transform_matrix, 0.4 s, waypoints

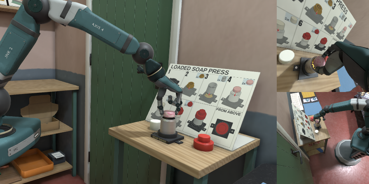R 647 141 105, 0 0 -100, 98 21 0, 24, tips 15 19 124, 15 72 125, 7 44 63. Camera 583 -729 324, -6 98 -17, 100 7 5
matrix: -0.210 0.978 0.002 0.647 0.978 0.210 0.000 0.141 0.000 0.002 -1.000 0.105; gripper: 0.024; thumb: 0.015 0.019 0.124; index: 0.015 0.072 0.125; middle: 0.007 0.044 0.063

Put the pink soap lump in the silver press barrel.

matrix: -0.214 0.977 0.003 0.647 0.977 0.214 0.001 0.140 0.001 0.003 -1.000 0.100; gripper: 0.009; thumb: 0.016 0.029 0.122; index: 0.016 0.062 0.123
